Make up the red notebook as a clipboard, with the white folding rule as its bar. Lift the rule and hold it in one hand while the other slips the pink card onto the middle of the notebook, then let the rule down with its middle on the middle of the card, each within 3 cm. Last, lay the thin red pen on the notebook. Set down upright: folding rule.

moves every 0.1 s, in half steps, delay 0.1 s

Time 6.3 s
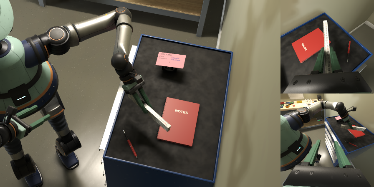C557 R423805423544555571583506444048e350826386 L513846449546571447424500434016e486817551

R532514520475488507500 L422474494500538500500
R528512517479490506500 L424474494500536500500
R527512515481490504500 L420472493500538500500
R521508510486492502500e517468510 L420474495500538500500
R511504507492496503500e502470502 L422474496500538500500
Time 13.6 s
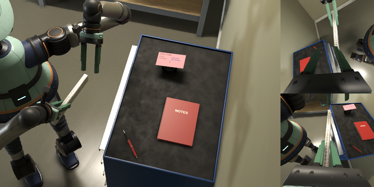C557 R439821440533570563589501454016e363822393 L461806468496573431413532538054e485814553

L540504543496494479500
L538508538496494481500
L534510536496496483500
L531510533496496483500
L531510531496496483500
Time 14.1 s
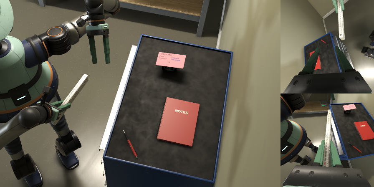C557 R438821440533570563589500454016e362822392 L472807480514568428419550531054e470820571

L531514531498496484500
L531516533498496484500
L531516533496496483500
L532518536496496483500
L545530547494494477500
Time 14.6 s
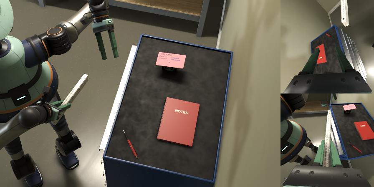C557 R438821440533570563589500454016e362822392 L479811488526563427426562527054e459827579

L560542563493490469500
L565550571492490465500
L563556569492490465500
L559558565494492467500
L559560567494490467500e624712266
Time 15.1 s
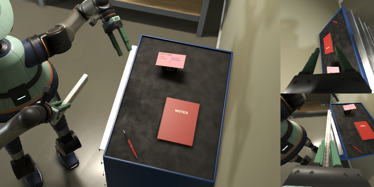C557 R438821440533570563589500454016e362822392 L494822505547548426445581517054e435849582

L563566567494490467500
L572576576492488463500
L577580585488488460500
L566578576488488460500
L551576566486484460500
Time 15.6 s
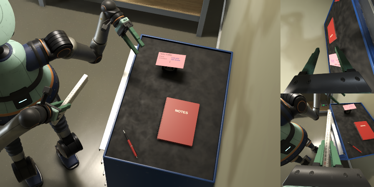C557 R439821440533570563589500454016e364824393 L510839522561532427465593512054e452885548

L544576555482480458500
L532568540480478460500
L514550522482478466500
Re474468477 L500532504483478474500
Re473466473
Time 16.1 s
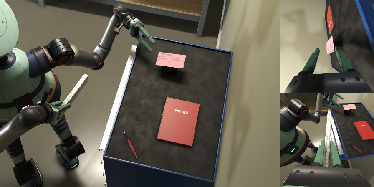C557 R439821440533570563589501454016e366827396 L523853538566517427484598509054e452898548

Re471464471
Re471466469
Re471466471
Re471464471 L493522491
Re471464471
hold
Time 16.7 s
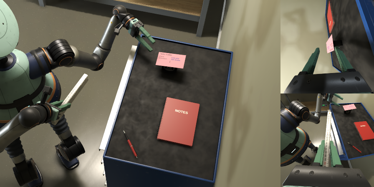C557 R439821440533570563589500454016e366827396 L523853538566517427485598509054e452898548

hold
Re469462469 L495516493486488484496
Re466456462 L496510498489498487500
Re464456458 L502512502489510489500
Re464458458 L505516507489518493500
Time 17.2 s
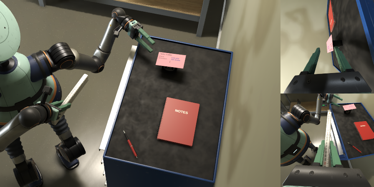C557 R438820440533570563589500454016e367827398 L523854538568512427488599505050e452903548

Re464458458 L507510507492524497500
Re464456458 L507504511496528500500
Re464456458 L507500509498522500500
Re464456458 L503500506498514500500
Re464456458 L502500502
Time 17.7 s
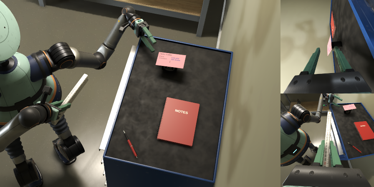C557 R439821440533570563589500454016e367828398 L525856540551505414492600501050e456898552

Re464456458
Re464456458
Re464456458
Re464456458
Re464456458
Re464456458
Re464456458
Re464456458
Re464456458 L498502500
Re464456458 L498504500
Re464456458
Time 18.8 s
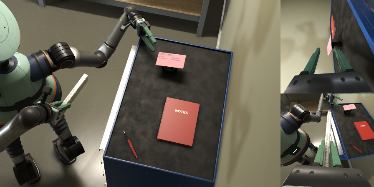C557 R439821440533570563589500454016e367828398 L525856540549505413492600501050e456898552

Re464456458
Re464456458
Re464456458
Re464456458
Re464456458
Re464456458
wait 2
L507500489e493500507
L515502475e485502512
L520502462500500502500e478502516
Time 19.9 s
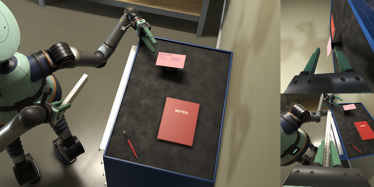C557 R439821440533570563589500454016e367828398 L526857538549505413492600501050e456898553

L523502454e478500520
L521502458e482498518
L518502466e486494517
L513502477e490494515
L507502487e493494511
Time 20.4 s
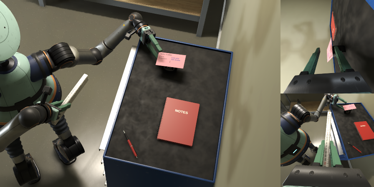C557 R439821440533570563589500454016e367827398 L531857528548506413491600501050e451898557

L503500494
L500500498
hold
L500500500500500500460
L500500500500502500460
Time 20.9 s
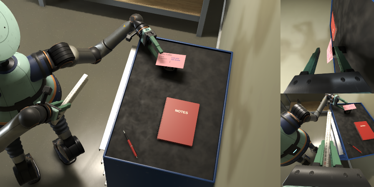C557 R439821440533570563589500454016e367828398 L532857527549505413491600501050e449897559

L500500500500502500460
L500500500500500500462
hold
hold
hold
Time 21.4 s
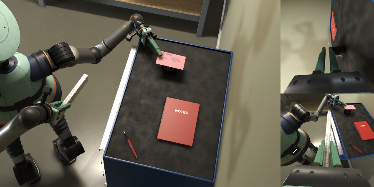C557 R439821440533570563589500454016e367828398 L532857527548505412491600501006e450897559

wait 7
L500498500
hold
L500498500
hold
hold
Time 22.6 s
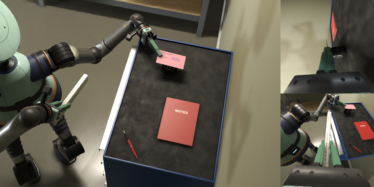C557 R439821440533570563589500454016e367828398 L532857527548505412491600501000e450897559

L502486496e498488516
L503470486502500502500e497476532
L506460460501500508500e497462542
L511460433502500514500
L516472411504500519500
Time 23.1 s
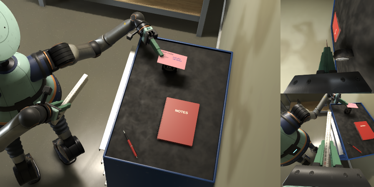C557 R439821440533570563589500454016e367828398 L533851521548508413487599502000e449892564

L519486401506500523500
L519492401505500525500e542460507
L517492399505500525500e548454499
L517494399505500525500e553448496
L517494399505500525500e557440492
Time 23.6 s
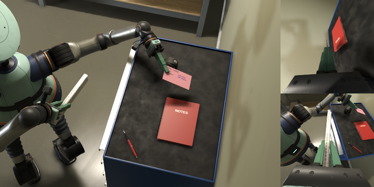C557 R439821440533570563589500454016e367828398 L538847494544523413466594507000e459880567

L517494401505500525500e560436486
L517494403506500523500e559430478
L516496407506500523500e555428472
L515500413504500521500e550430469
L514512425504500517500e537444472
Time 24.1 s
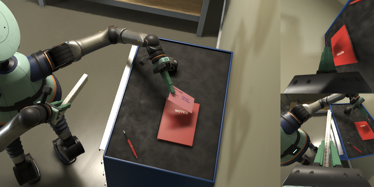C557 R439821440533570563589500454016e367828398 L543846465537537415445583512000e478858561

L510524441503500512500
L507528458501500508500
L505532476
L503524490
L500516496
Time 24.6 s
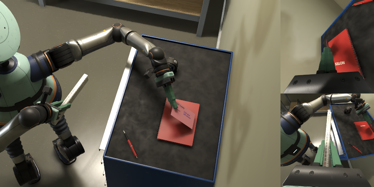C557 R439821440533570563589500454016e367828398 L545853455534541415440578514000e482852558

L500508498
hold
hold
hold
L500500500500500500524
hold
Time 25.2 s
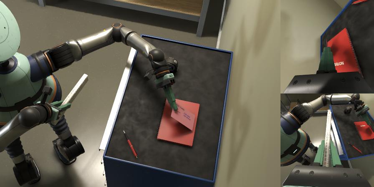C557 R439821440533570563589500454016e367828398 L545854454534541415440579514002e482852558

hold
hold
hold
hold
L496506502
L490518503
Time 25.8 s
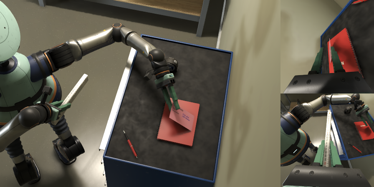C557 R439821440533570563589500454016e367828398 L545854454534541415440579514024e481852558

L483532504
L479542504
L471542509
L462530516e471538523
L452508515e474536519
